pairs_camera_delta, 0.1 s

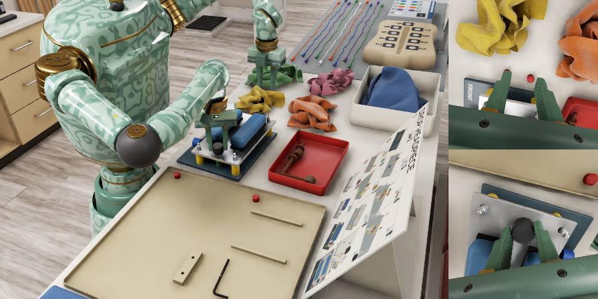R -18 -11 1165, 6 82 57, -100 5 2, 30. L 136 -213 1355, 5 81 58, 87 25 -43, 34. Base. Camera 737, -6 -82 -57

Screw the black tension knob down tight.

R: position x=-1 y=+2 z=-1 rotation rx=+1.4 ry=+20.4 rz=+14.3 grip=-30 | L: position x=+0 y=+0 z=-1 rotation rx=+0.1 ry=+0.0 rz=+0.0 | base forward=+0 left=+0 turn_left=+0.0
